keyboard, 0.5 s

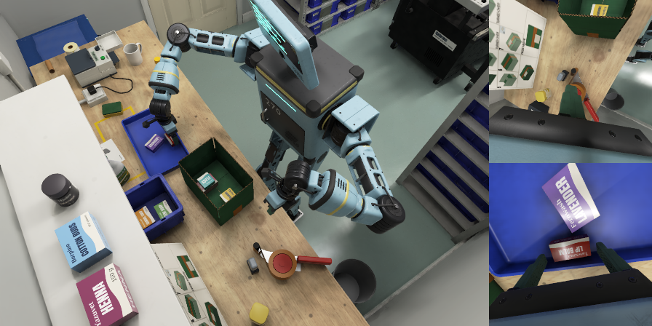R -378 1354 906, 0 100 0, -58 0 81, 95. L 66 1091 423, -32 94 -14, 73 34 59, 0. Base. Camera 1398, -2 87 49, 100 2 0

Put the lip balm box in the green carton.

R> f19 x32
